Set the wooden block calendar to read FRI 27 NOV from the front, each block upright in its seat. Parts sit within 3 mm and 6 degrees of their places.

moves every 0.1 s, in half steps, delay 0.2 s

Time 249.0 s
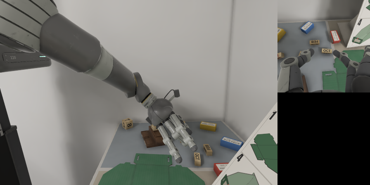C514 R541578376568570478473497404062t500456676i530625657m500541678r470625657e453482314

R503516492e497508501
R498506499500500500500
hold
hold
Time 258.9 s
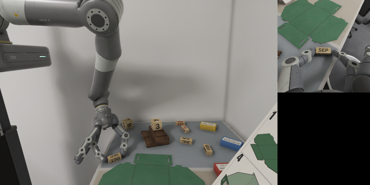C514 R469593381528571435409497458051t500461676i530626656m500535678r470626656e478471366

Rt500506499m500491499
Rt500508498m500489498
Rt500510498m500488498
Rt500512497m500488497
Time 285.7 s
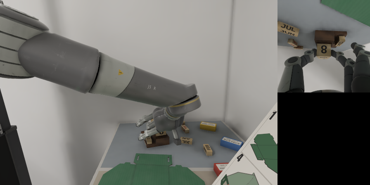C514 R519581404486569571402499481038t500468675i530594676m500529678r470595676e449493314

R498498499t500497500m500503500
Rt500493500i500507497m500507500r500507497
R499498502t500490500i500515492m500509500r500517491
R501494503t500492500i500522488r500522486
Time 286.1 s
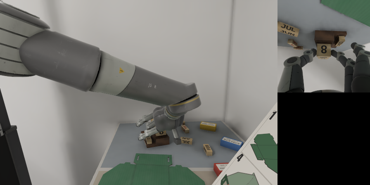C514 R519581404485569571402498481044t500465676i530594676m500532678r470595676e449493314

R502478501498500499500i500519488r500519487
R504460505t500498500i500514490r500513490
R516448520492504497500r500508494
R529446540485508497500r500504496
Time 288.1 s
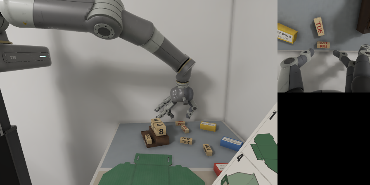C514 R550584444501596527401498510061t500457676i530618663m500541678r470624657e478473374

hold
R499514497
R500530500
R499538502
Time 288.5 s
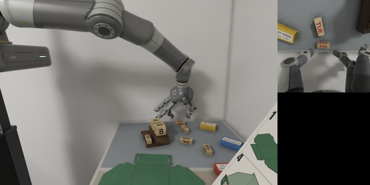C514 R550584444501597526401498510061t500457676i530619662m500541678r470624657e478473374

R499534502
R498524499
R499512497
R500504500
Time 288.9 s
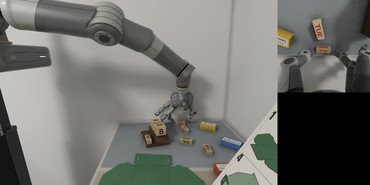C514 R550591444501597526401498510061t500457676i530619662m500541678r470624657e477479377

hold
hold
hold
Rt500509500i500505496m500491500r500502498
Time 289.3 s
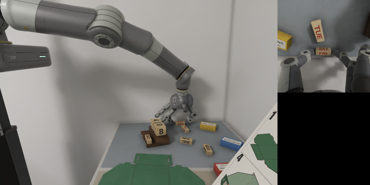C514 R550593444501597526401498510061t500457676i530619662m500541678r470624657e477480378

Rm500492500
Rm500492500
Ri500504496m500492500
Rt500504500i500504496m500492500
Rt500505500i500504496m500491500
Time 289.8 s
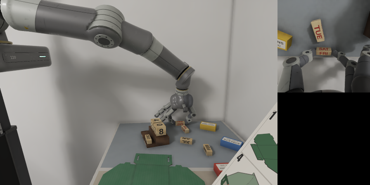C514 R550593444501597526401498510047t500464676i530622659m500534678r470626655e477480378

Rt500507499m500490499
Rt500509498m500488497
Rt500510498
Rt500511497i500504496m500487497
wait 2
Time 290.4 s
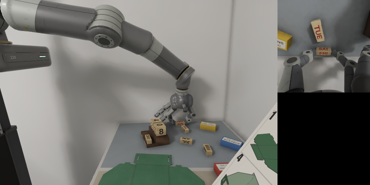C514 R550593444501597526401498510045t500464676i530623658m500532679r470626655e477480377

R499474494
R495446485500498500500
R493418467500496500500
R486406451500494500500
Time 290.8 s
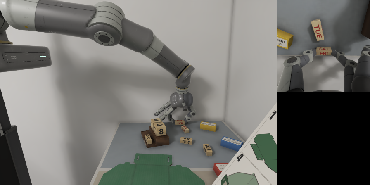C514 R550589443501597526401498510045t500465676i530623658m500533680r470626655e477478376

R484404433502490501500e493428410
R478414419501488503500e484440407
R474436403501486503500
R471462393501486503500
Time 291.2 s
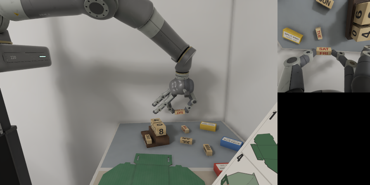C514 R547569431500597526400499505045t500465676i530623658m500533680r470626655e477462360

R469498392501486503500
R471532393499486502500
R473562402499486502500
R479580415500488500500
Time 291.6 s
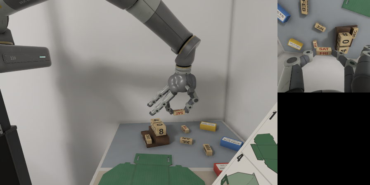C514 R540564409497597526400499494045t500465676i530623658m500533680r470626655e471454340

R479592432499490502500
R484592447499494502500
R491576466500496500500e489560488
R496552481e493542496
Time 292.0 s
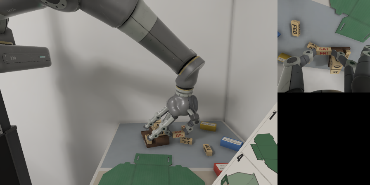C514 R535582391494597525401498486045t500465676i530623658m500533680r470626655e467463330

R498528492
R498512499
hold
R500502500
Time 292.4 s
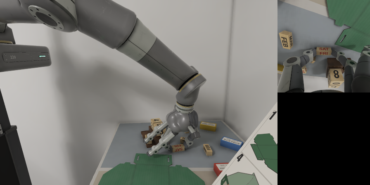C514 R534592388494596526401498484045t500465676i530623658m500533680r470626655e465473329

hold
hold
R500500500498500499500t500501500i500503497m500495499
Rt500500501i500501499m500498500
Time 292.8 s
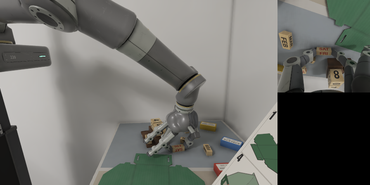C514 R534593388494597525401498484045t500465676i530623658m500533680r470626655e465473329

R499500502497500501500t500499500i500501500m500501500
Rt500499500m500502500
Rt500498499i500501499m500503500
Rt500496500i500500501m500504500
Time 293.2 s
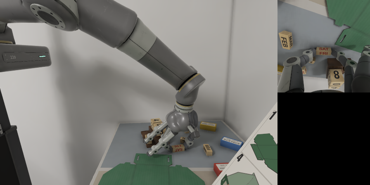C514 R534592388494597524401498484048t500463677i530623659m500534680r470626655e466472329

R501498498t500492500i500501500m500508499r500499501
R501496498503500499500t500495500m500506499
R500488496515500503500i500501499m500503499
R500482493527500506500m500500499r500499501
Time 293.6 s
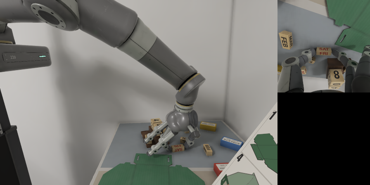C514 R534592388494597524401498484059t500458676i530623658m500540679r470626656e466472330

R503482485541500507500
R501488484546500506500
R500496488534500505500e470566483
R500502496519500503500e487546499
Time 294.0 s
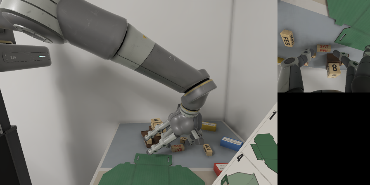C514 R534589386491589545401498484061t500457676i530625657m500541678r470625657e461479323

hold
hold
R498498499500500500500
hold
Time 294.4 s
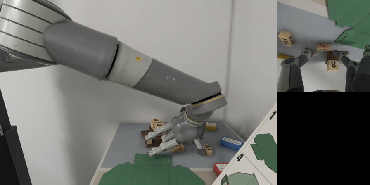C514 R534589385489582556401498483061t500457676i530625657m500541678r470625657e457489321

R500500500
hold
hold
R500508500
R500516500500502500500
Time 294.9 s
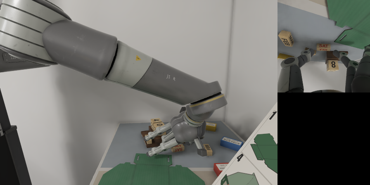C514 R534588385489582556401498483061t500457676i530625657m500541678r470625657e456489321

R500520500
R498518499500502500500
R497512501
R500506500
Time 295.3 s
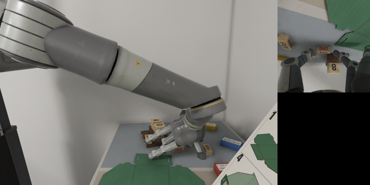C514 R534592385489582557401498484061t500457676i530625657m500541678r470625657e456491322

hold
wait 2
Rt500508500i500502498m500491500r500502499
hold
Rm500491500
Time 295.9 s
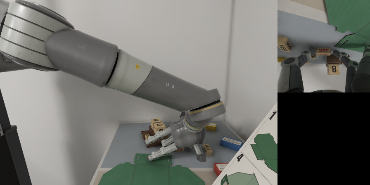C514 R534593385490582557401498485061t500457676i530625657m500541678r470625657e456492323

Rm500491500r500501499
Rt500504499m500491499
Rt500506499m500491499
Rt500509498m500489498
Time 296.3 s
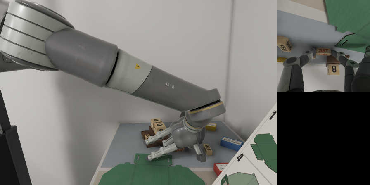C514 R534593385490582557401498485047t500463676i530626655m500533679r470626656e456492322

Rt500511498
Rt500512497m500488497
Rt500513497
hold
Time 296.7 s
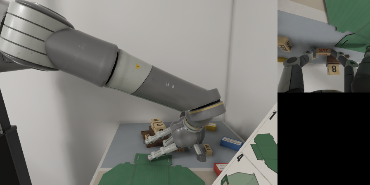C514 R534593385490582557401498485045t500464676i530626655m500532679r470627655e456492322

hold
R494474506494496498500
R489446514488488497500
R480420528475472494500e519414496
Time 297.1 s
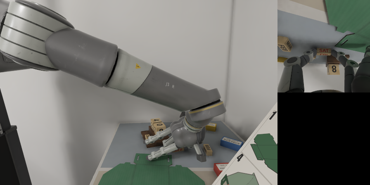C514 R534593385489582556401498484045t500466676i530626655m500534679r470627655e456492323

R468408539463458488500
R458410551454448480500
R449422557451440473500
R447438561452438464500e530380557
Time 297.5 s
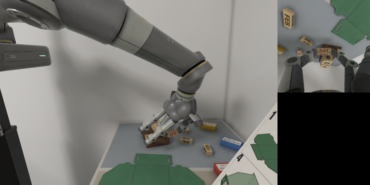C514 R528575391486593534408500462045t500466676i530626655m500534679r470627655e460473321

R445454560455436459500e523394565
R443472556461438456500e517412566
R445488553468440453500e515436562
R448504548477444454500e514470552
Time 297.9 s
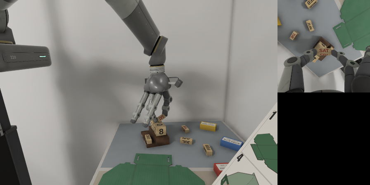C514 R517563403507600496436502423045t500466676i530626655m500534679r470627655e467446332

R454514542483448456500e516502539
R459524538488452456500e518528531
R460536536494454458500e519556522
R461544535496454457500e519578512
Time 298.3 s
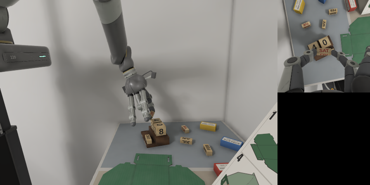C514 R507564413544589490474502403045t500466676i530626655m500534679r470627655e470439343

R465558532500458460500e515604510
R471574527503464466500
R479576518502476478500
R490566505502488489500
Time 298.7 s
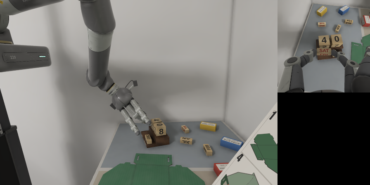C514 R500575421569572508508503400045t500466676i530626655m500534679r470627655e474454347

R497546501500496496500
R501526498
R501512498
hold
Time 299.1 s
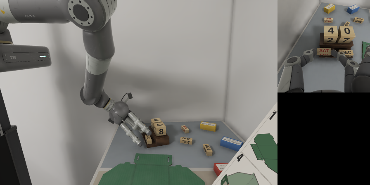C514 R497587423574566515517503401045t500466676i530626655m500534679r470627655e474470349

hold
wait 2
R500502500501502498500
R501506498502504497500
R501506498
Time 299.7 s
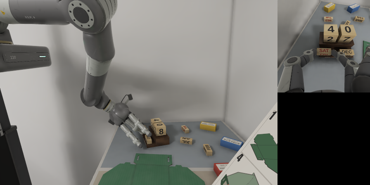C514 R498588423573566514517503401045t500466676i530626655m500534679r470627655e474472350

R500504500
R500502500
R502502501499500497500
R500502500501500491500
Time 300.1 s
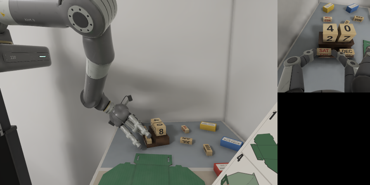C514 R498589423575565514515504401045t500466676i530626655m500534679r470627655e474474349

R496504500503500485500
R496504500504500486500
R498502499503500488500
R498502499
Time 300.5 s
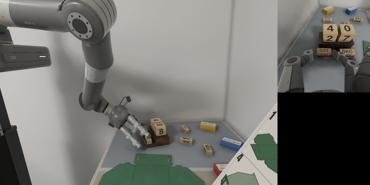C514 R498590423578560514515503401045t500466676i530626655m500534679r470627655e473479349

hold
hold
Rt500499500m500496499
R500500500501500503500t500501500m500499500
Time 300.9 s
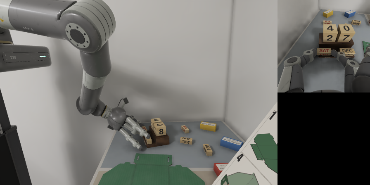C514 R497590423582556515515504401045t500466676i530626655m500534679r470627655e472483348

Rt500499500m500501500
Rt500498500m500503500
R500498500t500496500m500504500
R500498500497502501500t500495500r500499501
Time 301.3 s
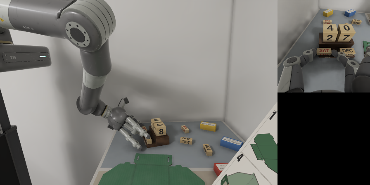C514 R497590423581557515515504401048t500465676i530626655m500536679r470627655e472482348

R497498501494508498500t500497500i500499501m500501499
R494498501492516497500r500498501
R492500502492526497500m500499499
R492502502494534498500i500499501
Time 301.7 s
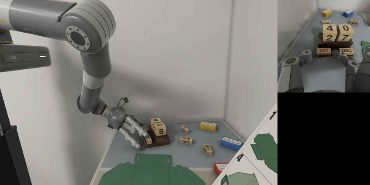C514 R497590423582557510511501401055t500461676i530626655m500538679r470626656e472484349

R495504497497530498500r500504496
R497504491498520499500r500505496
R501502484501510498500
R504500483501504498500
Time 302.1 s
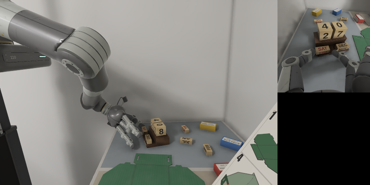C514 R496590422582556490490497401054t500461676i530625656m500538678r470621660e467499349

R504500486r500501499
R503500492
R500500496
R499502497
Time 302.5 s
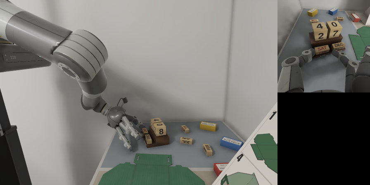C514 R496590419582556488487498401054t500460676i530625657m500538678r470625657e465501347

R500502500
R499502502
Rt500502500
hold
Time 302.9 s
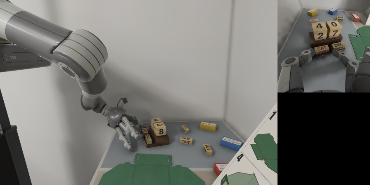C514 R496590419582556488487498401055t500459676i530625657m500538678r470625657e465500347

hold
R500482500t500494499m500507500
R496460500t500493499
R489440498
R482426495t500497500
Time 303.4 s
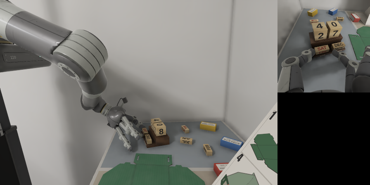C514 R496589419582556488487498401056t500459676i530625657m500539678r470625657e465500346

R474420495e493488467
R473420494
R479438496
R487462499
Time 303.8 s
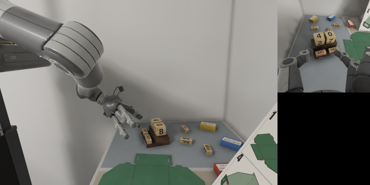C514 R492574418582556488487498401068t500453676i530625657m500544678r470625657e464497340

R496482500
hold
R500500500
hold
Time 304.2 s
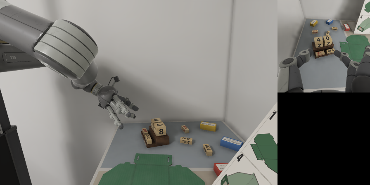C514 R489564417582556488487498401068t500453676i530625657m500544678r470625657e462497336

hold
hold
hold
hold
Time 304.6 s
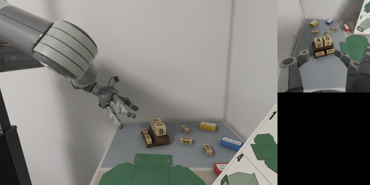C514 R489564417582556488487498401068t500453676i530625657m500544678r470625657e462498336

hold
hold
hold
hold
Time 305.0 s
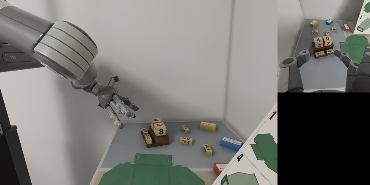C514 R489564417582556488487498401068t500453676i530625657m500544678r470625657e462498336

hold
hold
hold
hold
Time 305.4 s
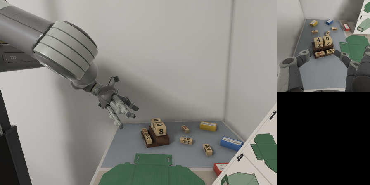C514 R489564417582556488487498401068t500453676i530625657m500544678r470625657e462498336

done
